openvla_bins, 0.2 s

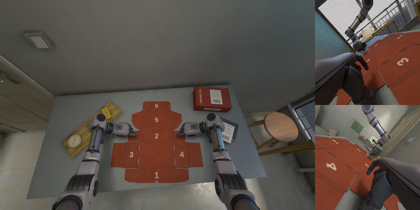R 164 194 881, -31 43 85, -95 -14 -28, 37, tips 15 11 114, 24 82 115, 5 44 74, -11 40 66, -27 38 60. L -175 196 879, 32 43 84, -95 15 28, 37, tips 15 -11 115, 24 -82 116, 5 -43 74, -11 -40 66, -27 -38 59. Base. Head 0 63. Camera 905, 0 -45 -89

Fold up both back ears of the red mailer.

129 132 137 128 128 128 100 128 128 128 128 128 128 128 128 128 128 128 128 128 128 128 128 132 137 128 128 128 98 128 128 128 128 128 128 128 128 128 128 128 128 128 128 128 128 128 128 128 128
